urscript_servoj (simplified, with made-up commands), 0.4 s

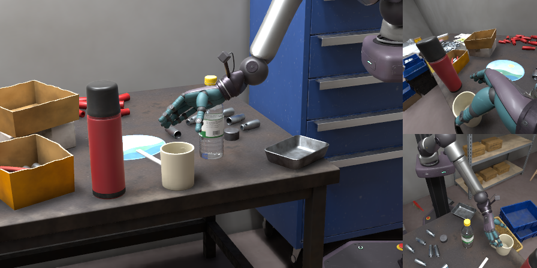R joints -23 62 13 83 43 -33 26, 689 337 161, 45 62 -64, 81 -59 0, 96, tips 15 -12 123, 21 106 124, 4 106 125, -13 107 122, -28 104 102. Torso joints 749. Camera 593 1969 737, 2 -94 -35, -100 -2 -1
servoj([-0.3980, 1.0889, 0.2188, 1.4483, 0.7424, -0.5840, 0.4515])
rq_move(0)
set_thumb([0.015, -0.012, 0.123])
set_index([0.021, 0.106, 0.124])
set_middle([0.004, 0.106, 0.125])
set_ring([-0.013, 0.107, 0.122])
set_little([-0.028, 0.104, 0.102])
set_torso([0.749])

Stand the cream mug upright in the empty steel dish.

servoj([-0.4047, 1.1295, 0.2199, 1.4167, 0.7342, -0.5928, 0.4575])
